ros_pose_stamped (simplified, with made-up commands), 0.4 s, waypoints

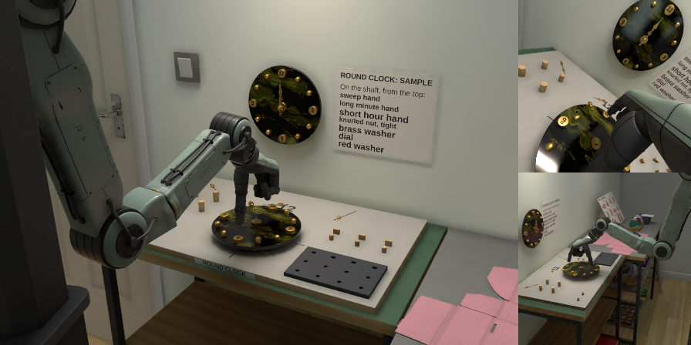R 595 -168 941, 1 -1 -100, 97 -25 2, 83, tips 20 -13 148, 20 125 148, 8 52 90, -13 48 80. Base. Camera -572 -467 1517, 90 22 -38, 23 -97 -2
pose: {position: {x: 0.5949, y: -0.1681, z: 0.9407}, orientation: {x: 0.792, y: 0.610, z: 0.004, w: 0.007}}
gripper: {position: 0.0827}
thumb: {thumb_x: 0.0198, thumb_y: -0.0129, thumb_z: 0.1475}
index: {index_x: 0.0201, index_y: 0.1255, index_z: 0.1480}
middle: {middle_x: 0.0078, middle_y: 0.0523, middle_z: 0.0896}
ring: {ring_x: -0.0132, ring_y: 0.0485, ring_z: 0.0796}
base: {forward: 0.0000, left: 0.0000, turn_left: 0.000}

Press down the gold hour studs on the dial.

pose: {position: {x: 0.5826, y: -0.2136, z: 0.9397}, orientation: {x: 0.786, y: 0.619, z: 0.005, w: 0.006}}
gripper: {position: 0.0829}
thumb: {thumb_x: 0.0199, thumb_y: -0.0130, thumb_z: 0.1477}
index: {index_x: 0.0200, index_y: 0.1255, index_z: 0.1480}
middle: {middle_x: 0.0078, middle_y: 0.0522, middle_z: 0.0891}
ring: {ring_x: -0.0133, ring_y: 0.0485, ring_z: 0.0797}
